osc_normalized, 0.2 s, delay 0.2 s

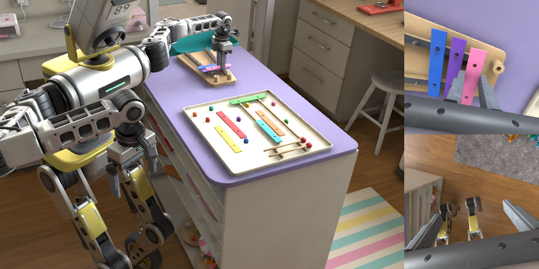R 364 -175 1019, 0 0 -100, 0 -100 0, 110. L -50 748 855, 0 1 -100, 89 -46 0, 25. Base. Camera 979 -707 1719, -50 65 -58, 78 62 2

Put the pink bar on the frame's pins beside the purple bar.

[0.000, 0.000, 0.000, 0.000, 0.000, 0.000, -1.00, 0.003, -0.003, -0.002, 0.000, 0.000, 0.000, 1.00, 0.000, 0.000, 0.000]
